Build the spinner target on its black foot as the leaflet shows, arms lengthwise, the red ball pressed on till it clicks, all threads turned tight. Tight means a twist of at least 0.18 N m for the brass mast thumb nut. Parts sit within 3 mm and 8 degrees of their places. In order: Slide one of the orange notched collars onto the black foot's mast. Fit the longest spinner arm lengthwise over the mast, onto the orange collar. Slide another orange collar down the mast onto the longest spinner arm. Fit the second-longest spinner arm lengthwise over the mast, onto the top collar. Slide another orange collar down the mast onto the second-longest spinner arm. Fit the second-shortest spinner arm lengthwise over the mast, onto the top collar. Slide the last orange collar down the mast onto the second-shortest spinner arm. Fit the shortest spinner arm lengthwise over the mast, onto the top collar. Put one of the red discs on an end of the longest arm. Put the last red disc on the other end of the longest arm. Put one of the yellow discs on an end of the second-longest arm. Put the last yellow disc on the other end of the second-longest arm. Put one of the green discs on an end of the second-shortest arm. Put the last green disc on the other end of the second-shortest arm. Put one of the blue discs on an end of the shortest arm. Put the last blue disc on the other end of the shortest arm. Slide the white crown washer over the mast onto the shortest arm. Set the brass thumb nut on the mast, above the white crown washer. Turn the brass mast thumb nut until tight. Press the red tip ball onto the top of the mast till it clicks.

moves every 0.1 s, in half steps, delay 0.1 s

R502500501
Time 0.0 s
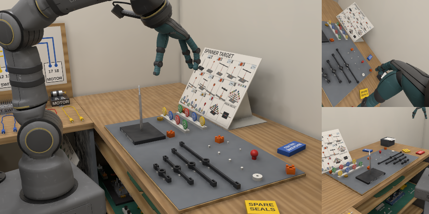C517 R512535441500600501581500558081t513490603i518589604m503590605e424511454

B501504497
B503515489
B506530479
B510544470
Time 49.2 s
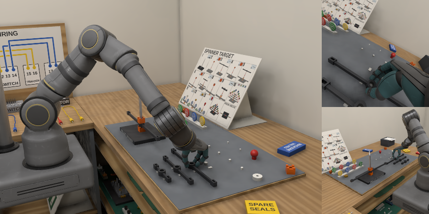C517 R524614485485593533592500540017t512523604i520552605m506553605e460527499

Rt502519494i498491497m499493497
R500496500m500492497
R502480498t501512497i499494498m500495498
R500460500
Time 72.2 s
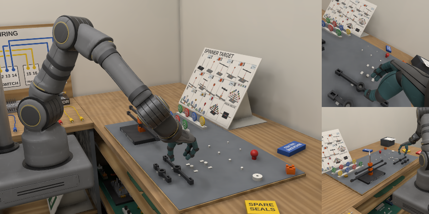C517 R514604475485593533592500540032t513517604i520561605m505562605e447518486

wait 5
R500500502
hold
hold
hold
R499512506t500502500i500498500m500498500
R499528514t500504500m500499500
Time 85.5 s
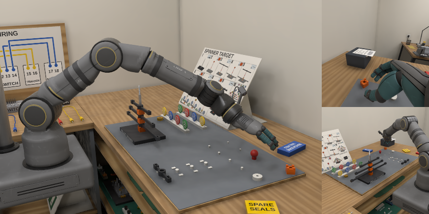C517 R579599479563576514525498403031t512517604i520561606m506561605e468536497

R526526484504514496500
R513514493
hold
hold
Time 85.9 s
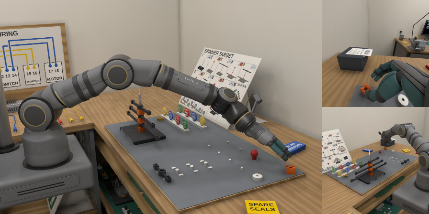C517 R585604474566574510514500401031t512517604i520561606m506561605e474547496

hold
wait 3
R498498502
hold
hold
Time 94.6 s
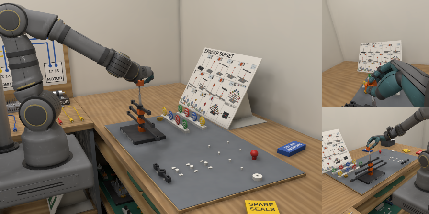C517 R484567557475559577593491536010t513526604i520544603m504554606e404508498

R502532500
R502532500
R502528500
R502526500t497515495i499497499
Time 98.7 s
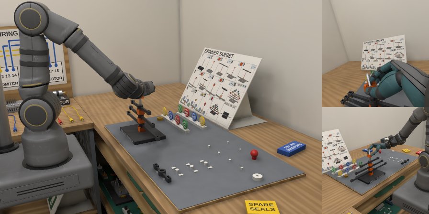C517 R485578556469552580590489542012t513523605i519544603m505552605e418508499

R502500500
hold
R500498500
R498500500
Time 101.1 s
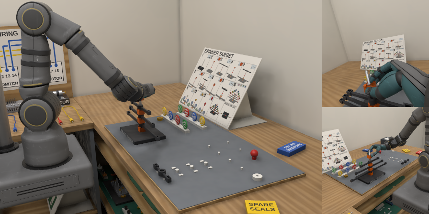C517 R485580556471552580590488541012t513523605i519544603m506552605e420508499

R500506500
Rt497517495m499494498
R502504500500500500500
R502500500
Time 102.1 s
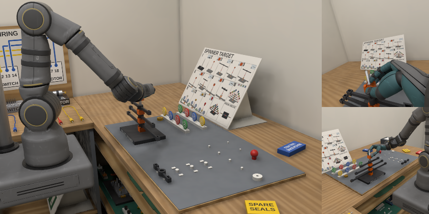C517 R485580556471552580590488541012t513523605i519544604m506552606e420508499

R502546500
R502540500
hold
Rt501519494i499495498m499491496
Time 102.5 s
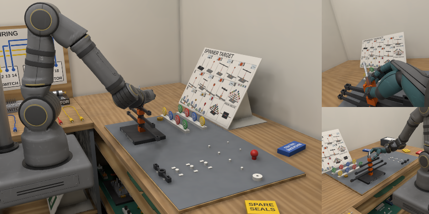C517 R485586556471552580590487541013t514523605i520546604m506552605e425508499

R502516502498498502500
hold
hold
R502508502
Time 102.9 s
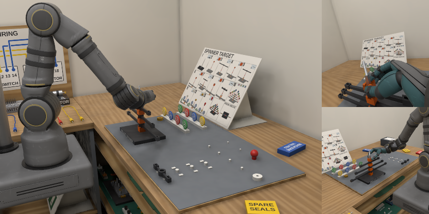C517 R485586555470552580590487542013t517524605i521546604m506552605e426509499

R502504502
R502498504
R502496502
R502496502
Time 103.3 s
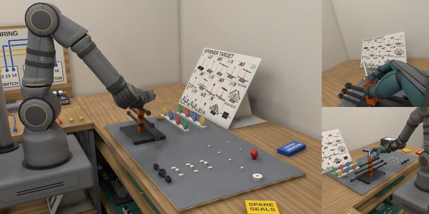C517 R485585556470552580590488542013t516524605i520546604m506552605e425508499

hold
hold
R500500498502504496500
R500502496505508492500
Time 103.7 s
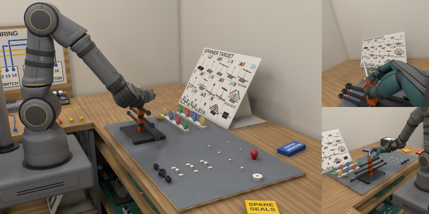C517 R485585556470552580590488542013t515523605i520546604m506552605e424508499

R500506496505508492500
R502512498
R502516498
R502518498500500500500
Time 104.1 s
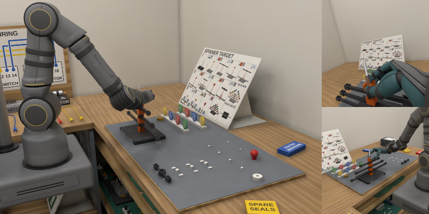C517 R485586555475551582591483538013t516524605i521547605m506552606e424508499

hold
hold
hold
R504508502
R504504502
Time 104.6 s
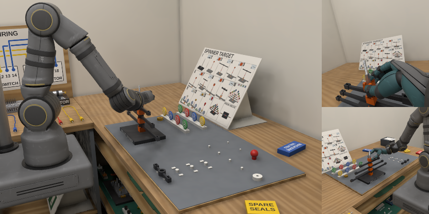C517 R484586555475551583591482538013t518525604i522548605m506553606e426508499

R504500500
R504496500
hold
hold
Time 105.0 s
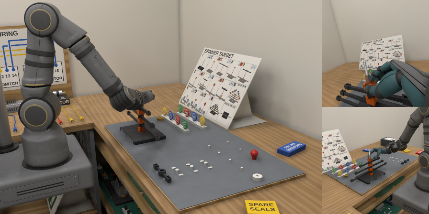C517 R484586555475551582591483539013t517525604i521548605m506553606e425508499

hold
R502500498498502498500
R500502496498504498500
R500510496498504498500
R502518496
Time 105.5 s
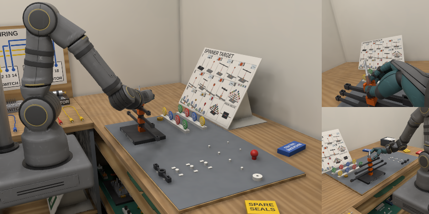C517 R484586555476552582591483538013t516525604i521548605m506553606e423508499

R502518498
hold
hold
R502510500
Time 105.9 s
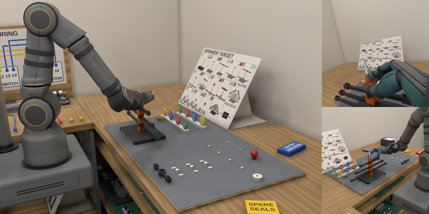C517 R484586555477552582591481537013t518525604i522549605m506553606e425508499

R502504500
R502498500
R502496500
R502496498
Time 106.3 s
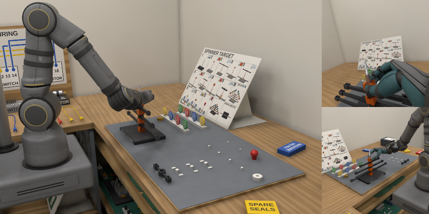C517 R484586555477552582591482537013t517525604i521548605m506553606e423508499

hold
hold
R504500496500502498500
R504500496498502496500
R504504496
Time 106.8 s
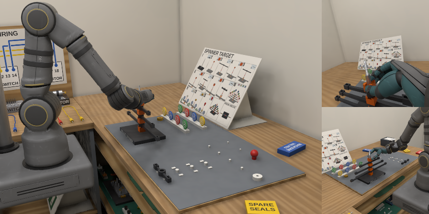C517 R484586555477553582591482537013t516525604i521548605m506553606e423508499

R504510496
R504514496
R504516496
hold
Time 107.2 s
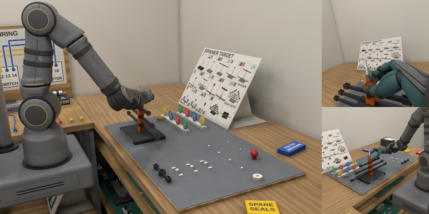C517 R484586555478553582591481537013t517525604i521548605m506553606e423508499

R504514498
hold
hold
R504508498
R504502498
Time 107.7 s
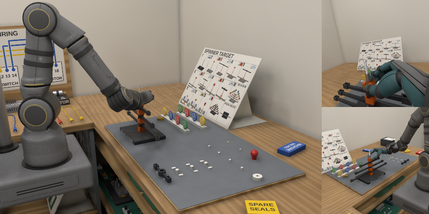C517 R484586555478553582591480537013t518526604i522549605m506553606e424508499

R504498498
R504494498
hold
hold
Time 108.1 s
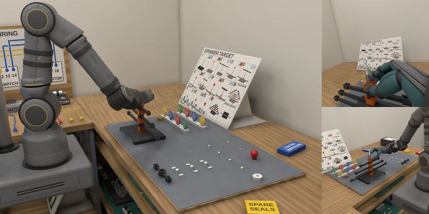C517 R484586555478554582591481537013t517525604i521548605m506553606e422508499

hold
R502500498
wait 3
R502500498
hold
hold
Rt500516494i498493497
Rt500512496i498495498m499493497
Rt500503499i500499499m500498499
Rt500499500i500501500m500501500
Rt500499500m500501500
Rt500498500i500502500m500502500
Rt500498500i500503500m500502500
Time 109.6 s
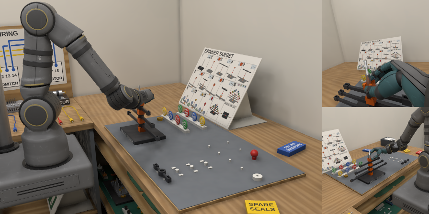C517 R484586555478554582591481537017t517523604i521550605m506555606e422508499

Rt499494500i500509500m500506499
R502500500t498494500i500513500m500506499
Rt497496500i500513500
Ri499506500
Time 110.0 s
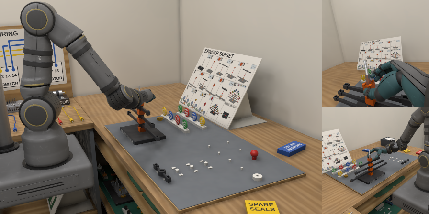C517 R484586555479554582591481536030t516518604i521560605m506561605e422508499

R502498496t498500500i499500500m499500500
R508496479i499497500
R514492461t499500500
R520490444498502500500
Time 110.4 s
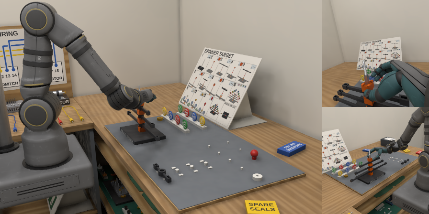C517 R485585553479554582591481537032t513517604i520562605m505561605e422508499

R523490434496502500500
R524492418488502499500
R525496406482500498500
R524504394474500497500
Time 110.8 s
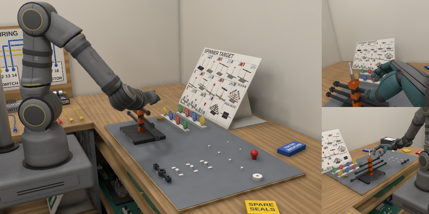C517 R489584540480557579591482536031t513517604i520561605m505561605e422508497

R525512388470500497500
R525522386466502495500
R525526386466502495500
R525530386466502495500
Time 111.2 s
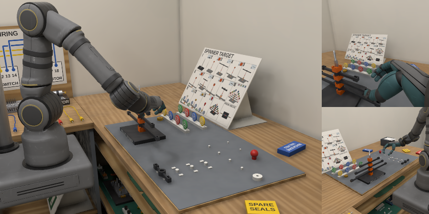C517 R493587520482571568591486539031t513517604i520561605m505561605e422508495

R525530388466502497500
R525532388466502497500
R523532390464502494500
R523534390466502495500
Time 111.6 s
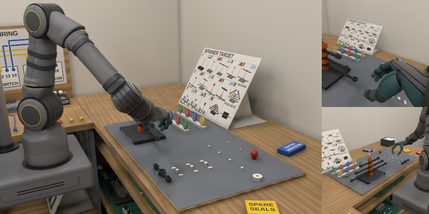C517 R498593498485584552591492540031t513517604i520561605m505561605e427509493

R523532392466502495500
R524532394468502495500
R521532406470500495500
R515534431478500498500
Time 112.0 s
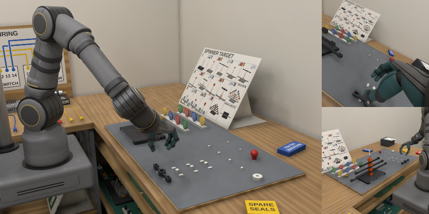C517 R502599478488593533592497540031t513517604i520561605m505561605e434511489

R510530459486500499500
R506520482
R503508494
hold
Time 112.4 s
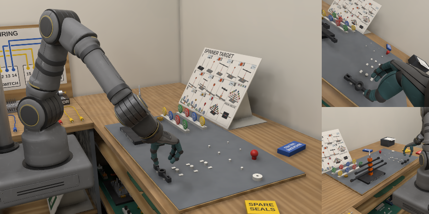C517 R503604470489596526592500540031t513517604i520561605m505561605e439513487

hold
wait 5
R497514508
R496528516500502500500
R496540522
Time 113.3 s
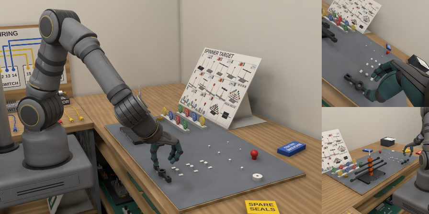C517 R503604470489596526592500540031t513517604i520561605m505561605e439513487

R496542524
R496538520
R494530516
R497518510
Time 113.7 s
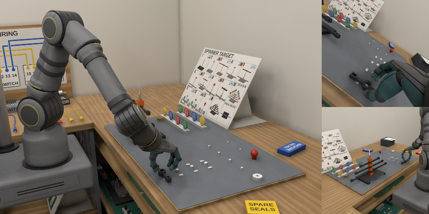C517 R502612474489596526592500539031t513517604i520561605m505561605e441514486

hold
hold
hold
Rt500502500i500498500m500497500
Rt500505500i500496500m500495500
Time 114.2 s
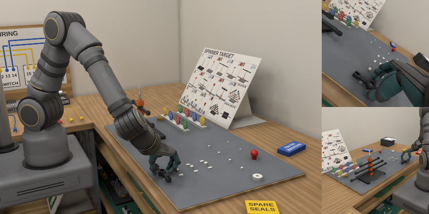C517 R502614475489596526592500539031t513517604i520561605m505561605e442515486

Rm500495500
Rt500504500i500496500m500495500
Rt500504500i500496500m500495500
Rt500504500i500496500m500495500
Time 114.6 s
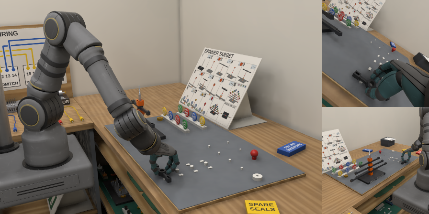C517 R502614475489596526592500539021t513522604i520557605m505555605e442515486

Rt500504500i500496500m500495500
Rt500499500i500496500m500500499
Rt500502499i500501500m500498499
Rt500509498i500498499m500496498
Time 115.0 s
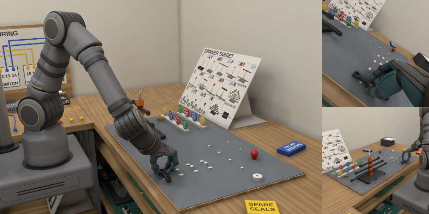C517 R502614475489596526592500539018t513522605i520553605m505553605e442515486

Rt501516495i499496498m500493497
Rt501519494i499492497m500491496
R500498500i499492498
R502482500t502516495
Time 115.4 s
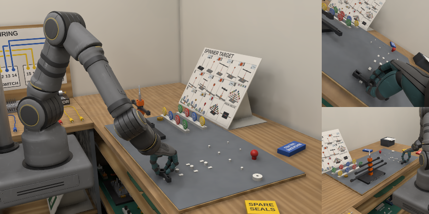C517 R502614475489596526592500539015t513525604i520553605m505552605e442515486

R500462502
R499442514
R493432529
R488430557498500504500
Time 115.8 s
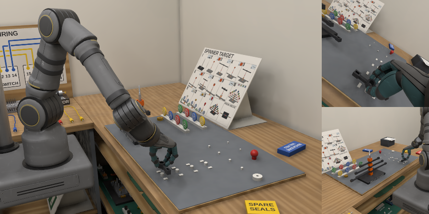C517 R502607477489596526592500539015t513525604i520553605m506552605e438513488

R484430581497500508500
R480432599495500510500
R480434603495500512500
R480434603495500512500
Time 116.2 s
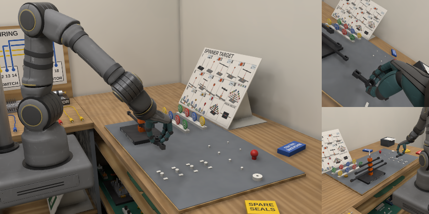C517 R498594491485596523592505539015t513525604i520553605m506552605e424508494

R480434603497500512500
R480434603497500508500
R480434603
R478434602502500500500
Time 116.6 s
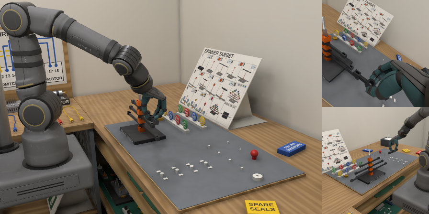C517 R494582510480596520591511539015t513525604i520553605m506552605e410508497

R478434602505500494500
R476436602507500491500
R476440604507500489500
R476444606507500489500e461510510
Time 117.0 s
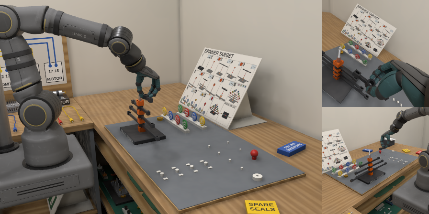C517 R490570529483596522592507539015t513525604i520553605m506552605e400509498

R475452608505500490500e471510511
R475468608505500492500e483506512
R478486602
R484506577
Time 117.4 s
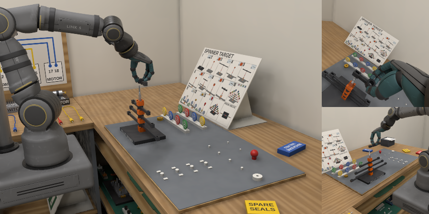C517 R485563549489596525592501539015t513525604i520553605m506552605e394511500

R491518549
R498516522
hold
Rt502516495i498491497m499492498
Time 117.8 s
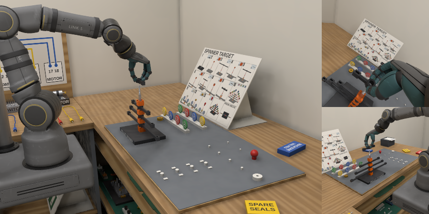C517 R483565558489596525592500539015t513525604i520553605m506552605e395510501

hold
hold
hold
hold
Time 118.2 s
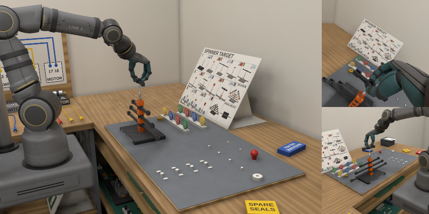C517 R483565558489596525592500539014t514525604i520553605m505551606e395510501

R502500498
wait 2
R502502498498496496500
R500506498495494489500
R498508498491492485500
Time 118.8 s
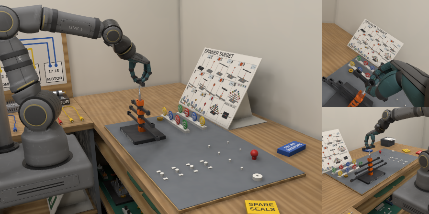C517 R483565557490596525592499540014t514525604i520553605m505551606e395510501

R498508498491492485500
R500508498
R502512498
R502518500498500500500
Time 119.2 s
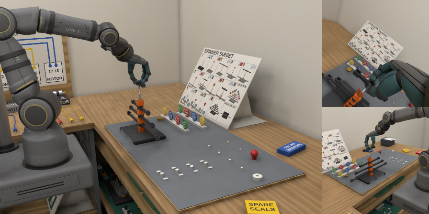C517 R483567557497598520590494544014t514525604i520553605m505551606e393511501

R502526500
R502530500
R502532498
R502528498
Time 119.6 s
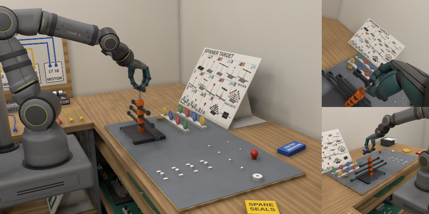C517 R483572557497598519590494544014t514525604i520553605m505551606e394511501

R502524498
R502518500t500516495
R502518500
R502522500
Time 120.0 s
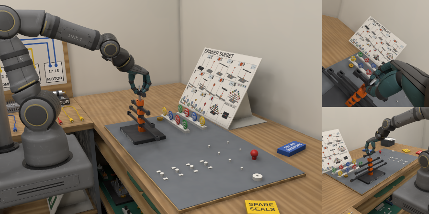C517 R483576557497598519590494544014t513525604i520553605m505551606e395510500

R502524498
R502522498
R502516498
R502510500
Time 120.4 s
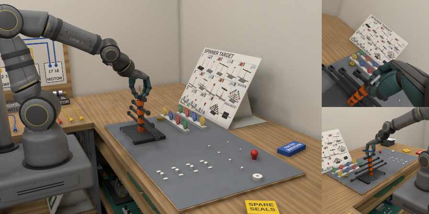C517 R483580557497598519590494544014t513525604i520553605m505551606e397510500

R502504500
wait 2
Rt500508498i499495499m500497499
Rt500499500i500499500m500499500
Ri500501500m500501500
Rt500499500i500502500m500502500
Rt500499500i500503500m500503500
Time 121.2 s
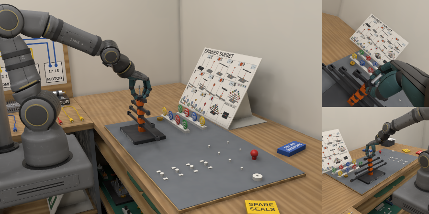C517 R483581557497598519590494544017t513523604i520554605m505552606e398509500

Rt500498500i500503500m500503500
Rt500493500i500506500m500509500
Rt500495500i500504500m500507499
Ri500503500
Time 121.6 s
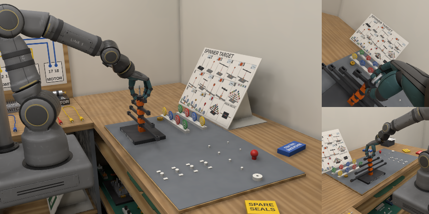C517 R483581557497598519590494544027t513519604i520559605m505558606e398509500

hold
Rm501501500
hold
R505496490
R512490475
R520480458
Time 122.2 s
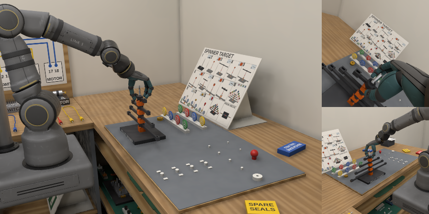C517 R483581557497598519590494544031t513518604i520561605m506562605e398509500

R527468446
R536464465498496500500
R547472509494490499500
R563492552490484499500
